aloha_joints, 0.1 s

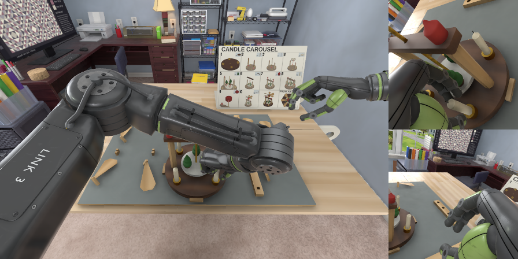R joints 82 76 -66 94 136 -61 -24, 472 -283 239, -2 55 -83, 72 59 37, 24, tips 15 27 124, 24 66 125, 6 66 125, -10 40 66, -21 39 60. L joints 102 -9 -100 98 81 -110 148, 382 -69 89, 1 1 -100, -71 -71 -2, 23, tips 14 -28 124, 24 -66 125, 6 -66 125, -10 -41 62, -22 -40 56. Torso joints 424. Base. Head 0 42. Camera 106 -3 500, 74 0 -67, 0 -100 0
[1.788, -0.155, -1.742, 1.705, 1.416, -1.914, 2.585, 0.24, 0.014, -0.028, 0.124, 0.024, -0.066, 0.125, 0.006, -0.066, 0.125, -0.010, -0.041, 0.062, -0.022, -0.040, 0.056, 1.432, 1.326, -1.156, 1.637, 2.369, -1.064, -0.422, 0.25, 0.015, 0.027, 0.124, 0.024, 0.066, 0.125, 0.006, 0.066, 0.125, -0.010, 0.040, 0.066, -0.021, 0.039, 0.060, 0.424, 0.000, 0.000, 0.000, 0.002, 0.730]

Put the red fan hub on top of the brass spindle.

[1.788, -0.155, -1.742, 1.705, 1.416, -1.914, 2.585, 0.24, 0.015, -0.028, 0.124, 0.024, -0.066, 0.125, 0.006, -0.066, 0.125, -0.010, -0.040, 0.065, -0.021, -0.040, 0.058, 1.432, 1.326, -1.157, 1.636, 2.369, -1.064, -0.422, 0.25, 0.014, 0.027, 0.124, 0.024, 0.067, 0.125, 0.006, 0.066, 0.125, -0.010, 0.040, 0.065, -0.021, 0.040, 0.059, 0.424, 0.000, 0.000, 0.000, 0.002, 0.730]
